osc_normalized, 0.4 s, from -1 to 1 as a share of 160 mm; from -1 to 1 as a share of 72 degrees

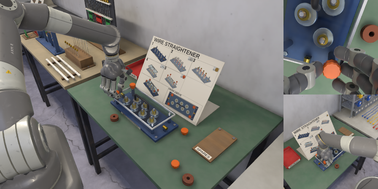R 458 422 90, 0 0 -100, -91 -41 0, 26, tips 0 -24 175, 30 14 176, 0 26 179, -30 14 176. Base. Camera 161 -420 725, 37 71 -60, 88 -48 -4

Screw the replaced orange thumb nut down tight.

[0.003, 0.002, -0.001, 0.005, 0.003, -0.268, 0.85, 0.000, 0.000, 0.000, 0.000, 0.000, 0.000, 0.000, 0.000, 0.000, 0.000, 0.000, 0.000, 0.000, 0.000, 0.000]
